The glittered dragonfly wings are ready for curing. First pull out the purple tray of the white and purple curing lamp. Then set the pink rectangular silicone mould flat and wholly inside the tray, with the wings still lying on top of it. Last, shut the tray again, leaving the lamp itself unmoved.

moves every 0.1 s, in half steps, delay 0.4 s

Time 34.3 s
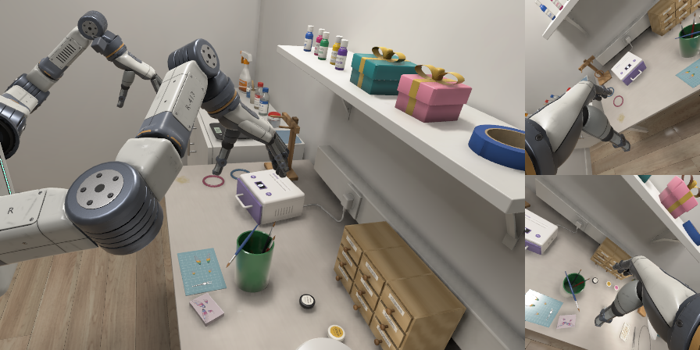C529 R503582401500600500596500528096t515488623i521606624m504606625r487607622l472604602e468560333 L426588492500600500404500472096t515512623i521394624m504394625r487393622l472396602e354585483

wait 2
Li501500500r500511501l500502501
Li502500500m501500500r500542494l502524507
Li502500500m502500500r502563467l506554496
Lr503549448l507560468
Lr502521458l505537455
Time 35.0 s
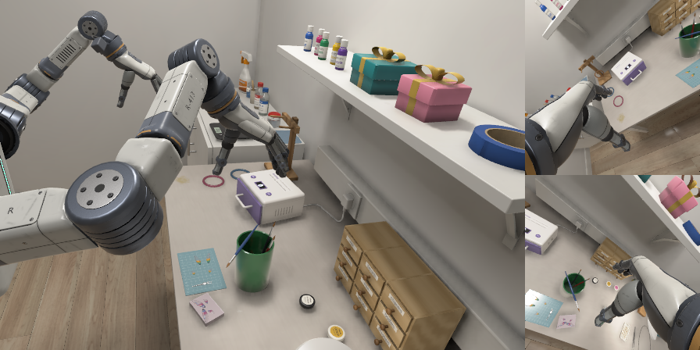C529 R503582401500600500596500528096t515488623i521606624m504606625r487607622l472604602e468560333 L426588492500600500404500472096t515512623i521394624m504394625r487396622l472396603e354585483

Ll501510466
hold
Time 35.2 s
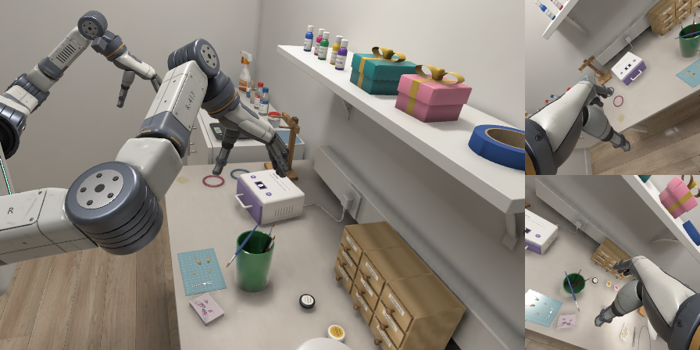C529 R503582401500600500596500528096t515488623i521606624m504606625r487607622l472604602e468560333 L426588492500600500404500472096t515512623i523395624m505394625r488440612l474425609e354585483

Lr500500498l500498495
Lr500500498l500499497
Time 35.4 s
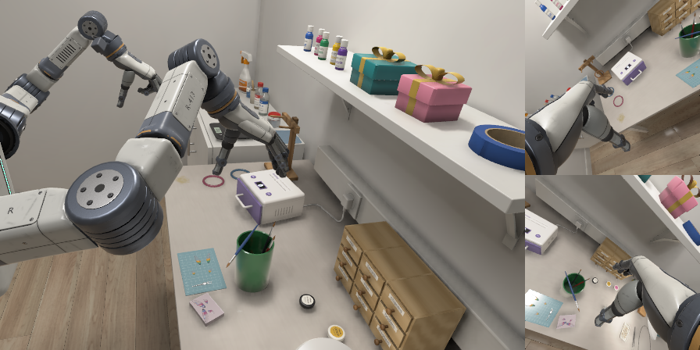C529 R503582401500600500596500528096t515488623i521606624m504606625r487607622l472604602e468560333 L426588492500600500404500472096t515512623i523394624m506394625r490460572l479463569e354585483

Lr500500498l501500498
Lr500500498l501500499e510510502
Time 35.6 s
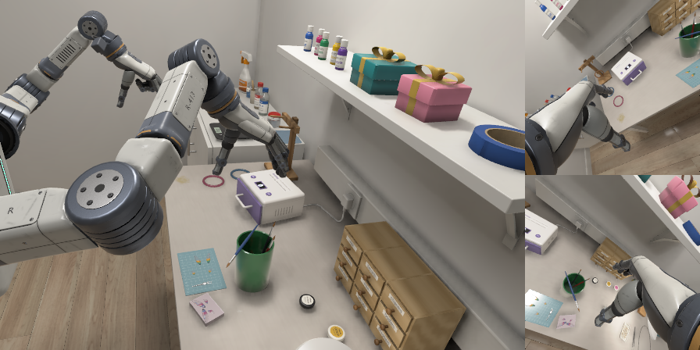C529 R503582401500600500596500528096t515488623i521606624m504606625r487607622l472604602e468560333 L426588492500600500404500472096t515512623i523394624m506394625r490460570l478462563e354585483

hold
Le510510502
Lr500499499
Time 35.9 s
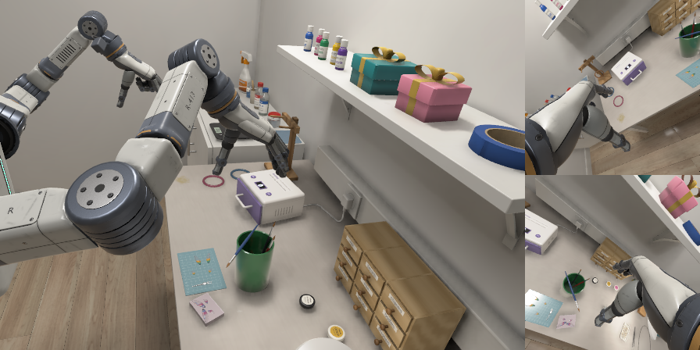C529 R503582401500600500596500528096t515488623i521606624m504606625r487607622l472604602e468560333 L426588492500600500404500472096t515512623i523394624m506394625r490460569l478461560e354585483

Le510510502
L504504500501500498500t500492501i500511501m500508500
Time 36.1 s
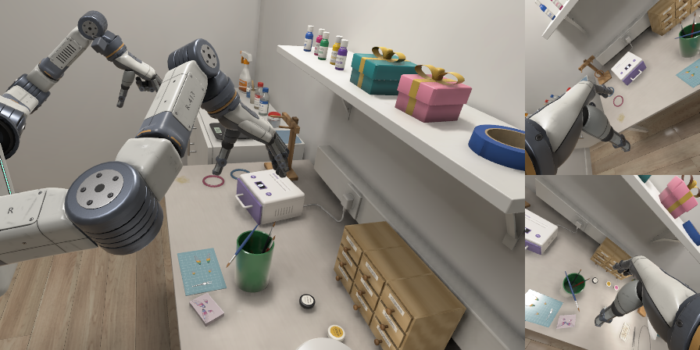C529 R503582401500600500596500528096t515488623i521606624m504606625r487607622l472604602e468560333 L426588492500600500404500472096t515512623i523394624m506394625r490460568l479461560e355586483

L519518497502498494500t500488501i500515501m500512500
L533536494504496489500t500486501i501513500m500512500e500534494
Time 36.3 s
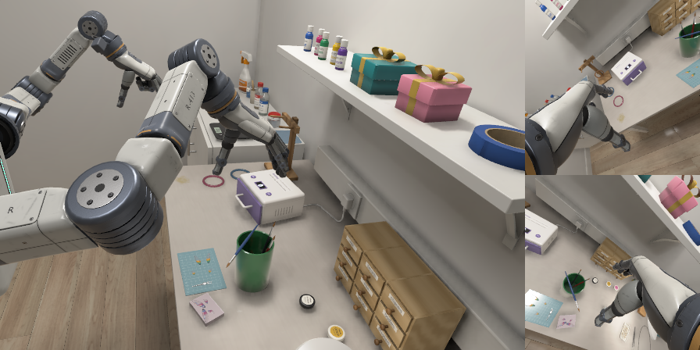C529 R503582401500600500596500528096t515488623i521606624m504606625r487607622l472604602e468560333 L426588492500600500404500472096t515512623i523394624m506394625r490460567l479461560e356587483

L550554492506496481500t500488500i501511500m500512500
L564568491508494475500t500487500i500512500m500512500
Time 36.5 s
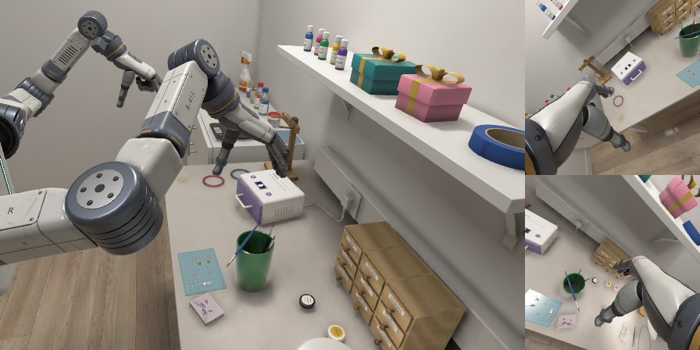C529 R503582401500600500596500528096t515488623i521606624m504606625r487607622l472604602e468560333 L427588492500600500404500472096t515512623i523395624m506394625r490460567l479461560e357589484

L568574491508492475500t500487500i500512500m500512500
L571574489508492473500t500488500i500512500m500512500
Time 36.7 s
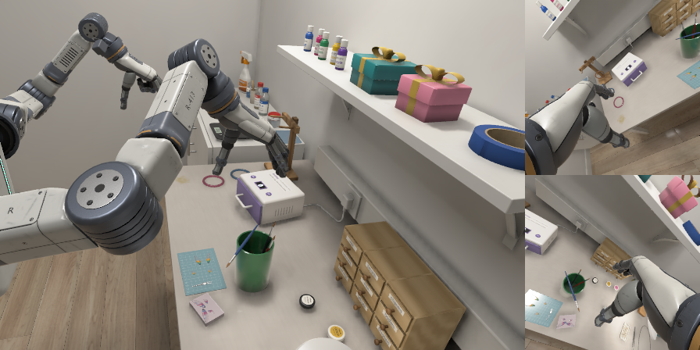C529 R503582401500600500596500528096t515488623i521606624m504606625r487607622l472604602e468560333 L430592492504600502404505471078t515500624i523409625m506405625r490460567l479461560e357592483

L569574489510494474500t500490500i500512500m500512500
L572578488511494472500t500491500i500511500m500512500
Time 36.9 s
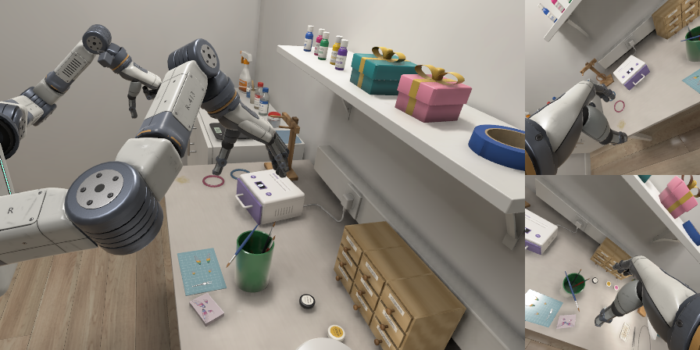C529 R503582401500600500596500528096t515488623i521606624m504606625r487607622l472604602e468560333 L438600491513599505406514469063t515493624i524416625m506413625r490460567l479461560e357598481

L572576488511492472500t500491500i500506500m500507500
L570574487512492475500t500497500i500503500m500505500
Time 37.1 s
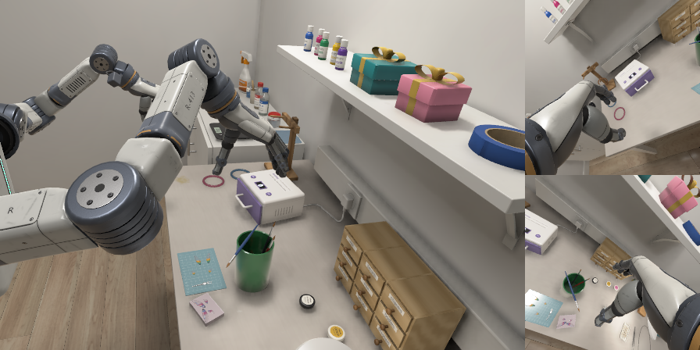C529 R503582401500600500596500528096t515488623i521606624m504606625r487607622l472604602e468560333 L444606490520598507408521467051t515486624i524422625m506419625r490460567l479461560e356603479

L570578487512494475500t500496500m500504500
L572578486511494472500t500496499i500503499m500503499r500500499
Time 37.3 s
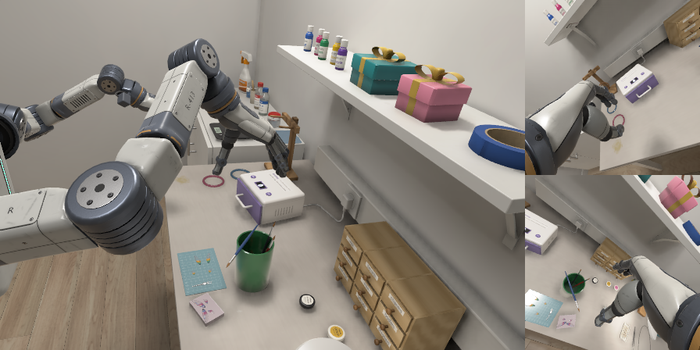C529 R503582401500600500596500528096t515488623i521606624m504606625r487607622l472604602e468560333 L454616489532594512412534466034t515479624i524432626m506428625r490460567l479461560e356607477

L572576486513494473500t500499500i500501500m501501500
L571574485512494475500t500494499i499503499m500503499l500500499
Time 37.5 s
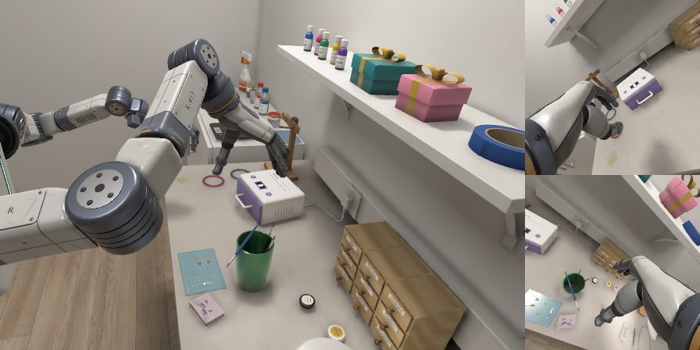C529 R503582401500600500596500528096t515488623i521606624m504606625r487607622l472604602e468560333 L460622488538591516416541465027t515475625i524434625m506431625r490460567l479461560e358612475

L563568486511494478500t500500501i500499500m500500501l500500499
L552558488509496482500l500500501
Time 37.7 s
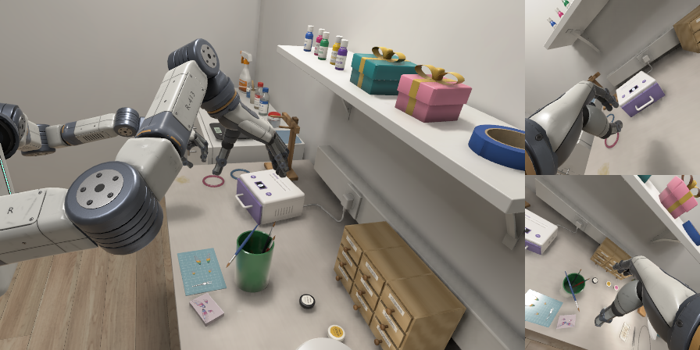C529 R503582401500600500596500528096t515488623i521606624m504606625r487607622l472604602e468560333 L468630487546586520421551465025t515474625i524435625m506434625r490460567l479461560e363622470

L533540492507496488500t500502500m500499500l500500501
L519524495505498493500
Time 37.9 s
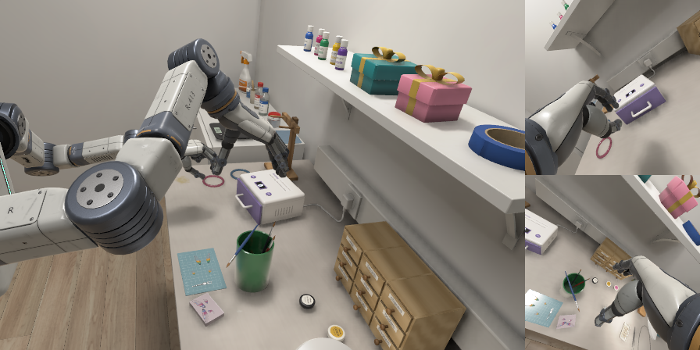C529 R503582401500600500596500528096t515488623i521606624m504606625r487607622l472604602e468560333 L476638485554580525428560466022t515472624i524436625m506435625r490460566l479461560e368632460

L512514498
L506508500501498498500
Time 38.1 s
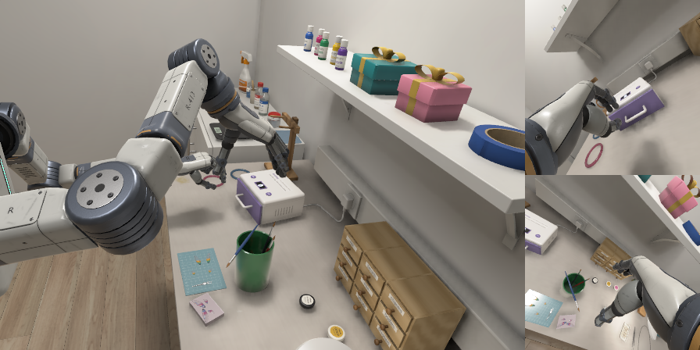C529 R503582401500600500596500528096t515488623i521606624m504606625r487607622l472604602e468560333 L483644484560575529433566466020t515471624i524436625m506435625r490460566l479461559e374638452

hold
hold
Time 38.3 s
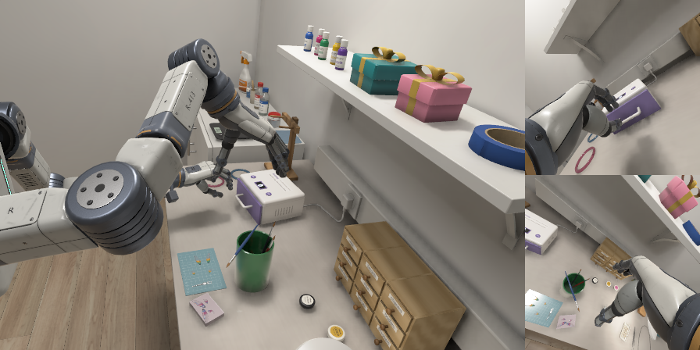C529 R503582401500600500596500528096t515488623i521606624m504606625r487607622l472604602e468560333 L486648484562572532436570467022t515472625i524435625m506435625r490460566l479461560e376640447

hold
L512514509
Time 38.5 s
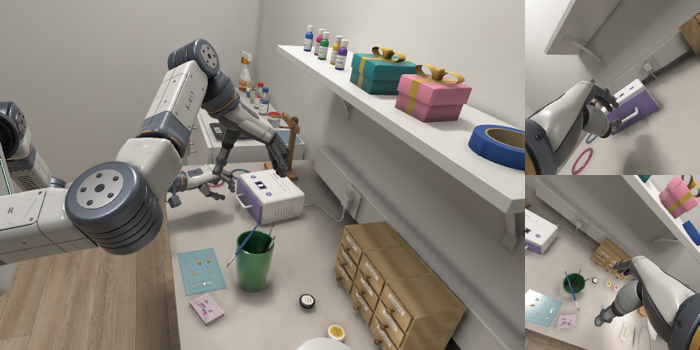C529 R503582401500600500596500528096t515488623i521606624m504606625r487607622l472604602e468560333 L487649483562571532437570468022t515472624i524435625m506435625r490460566l479461560e377641446

L525526519
L532532523
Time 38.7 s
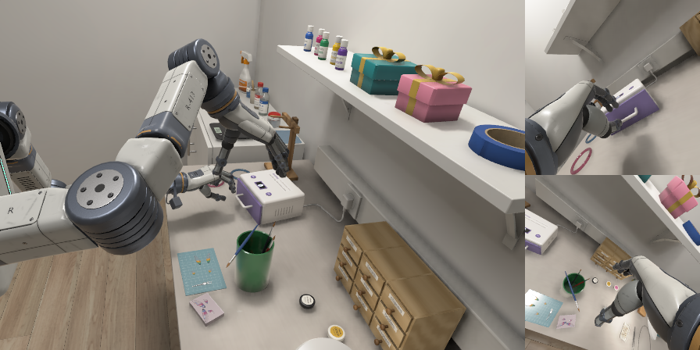C529 R503582401500600500596500528096t515488623i521606624m504606625r487607622l472604602e468560333 L487649483563571533437571467022t515472624i524435625m506435625r490460566l479461560e377641446

L532534523
L527536519
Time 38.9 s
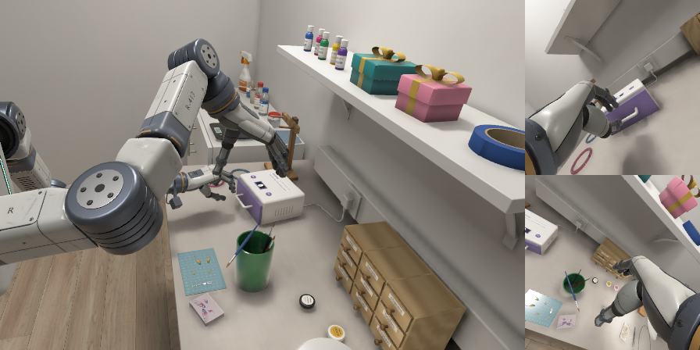C529 R503582401500600500596500528096t515488623i521606624m504606625r487607622l472604602e468560333 L488650484563571533437571467022t515472624i524435625m506435625r490460566l479461560e378641446

L521532513
L512528507
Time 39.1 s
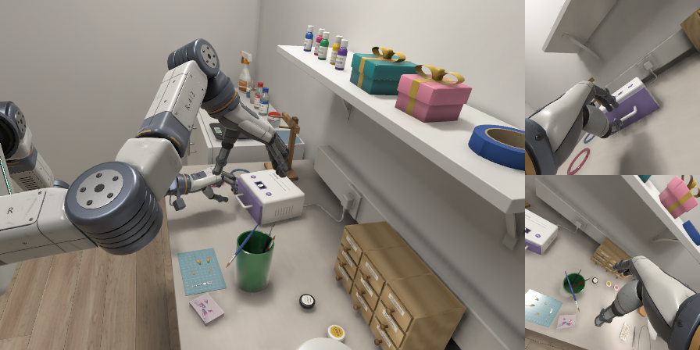C529 R503582401500600500596500528096t515488623i521606624m504606625r487607622l472604602e468560333 L491653486563571533437571467022t515472624i524435625m506435625r490460566l479461560e382641446

L504524501
L489514496500502500500
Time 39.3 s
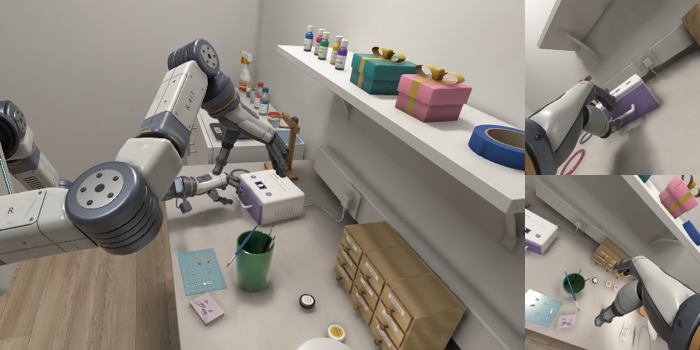C529 R503582401500600500596500528096t515488623i521606624m504606625r487607622l472604602e468560333 L494657489563571533437571467022t515472624i524435625m506435625r490460566l479461560e386640445

L475506486
L459504477500500500500
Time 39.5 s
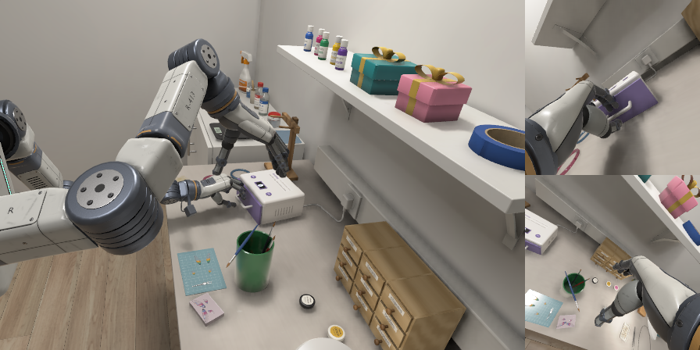C529 R503582401500600500596500528096t515488623i521606624m504606625r487607622l472604602e468560333 L497661490563571533437571467022t515472624i524435625m506435625r490460566l479461560e389641444

L450502474
L441502470
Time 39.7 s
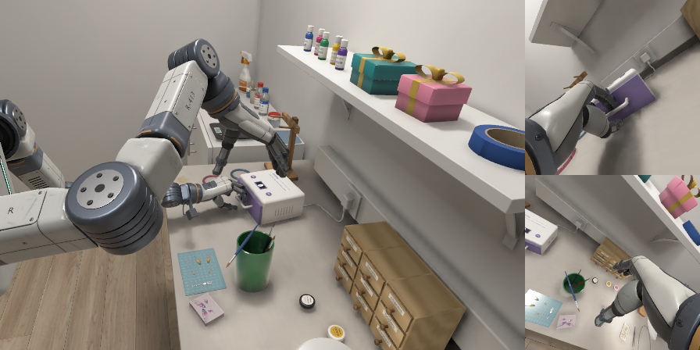C529 R503582401500600500596500528096t515488623i521606624m504606625r487607622l472604602e468560333 L496663490563571533437571467022t515472624i524435625m506435625r490460566l479461560e388641443

L434502465
L436502466
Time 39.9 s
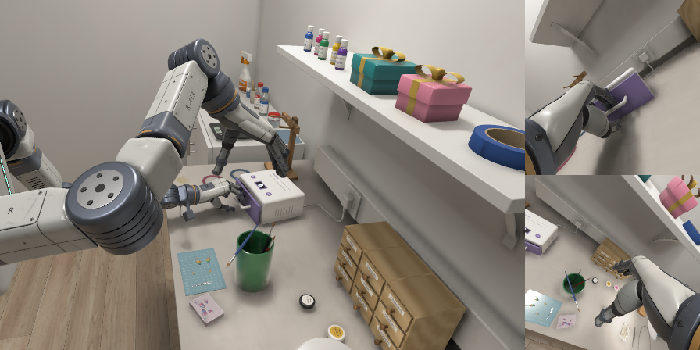C529 R503582401500600500596500528096t515488623i521606624m504606625r487607622l472604602e468560333 L491663487563571532437571467022t515472624i524435625m506435625r490460566l479461560e384642441

L445500472
L457500479
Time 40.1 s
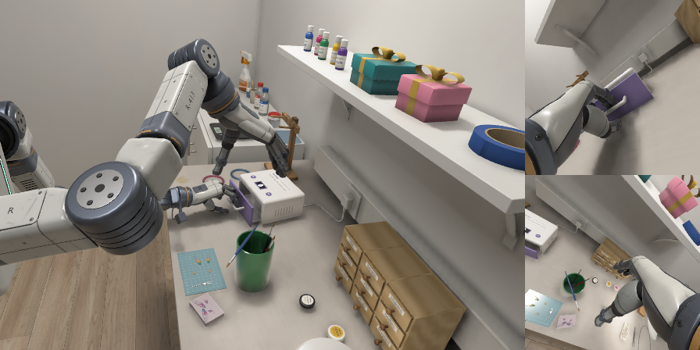C529 R503582401500600500596500528096t515488623i521606624m504606625r487607622l472604602e468560333 L487663485563571533437571467022t515472624i524435625m506435625r490460566l479461560e377644439

L469502486i499500500
L484502492
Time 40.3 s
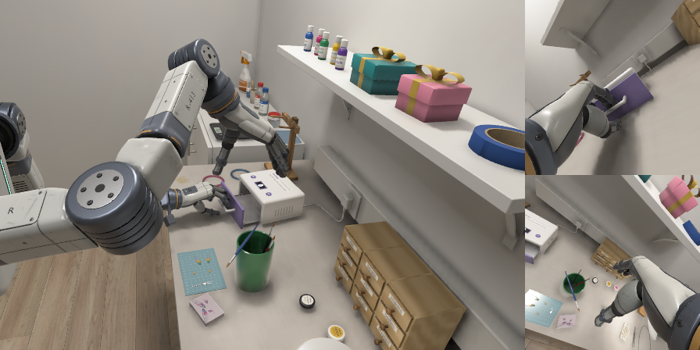C529 R503582401500600500596500528096t515488623i521606624m504606625r487607622l472604602e468560333 L479663481563571533437571467022t515472624i524435625m506435625r490460566l479461560e370644435

hold
Li501500500
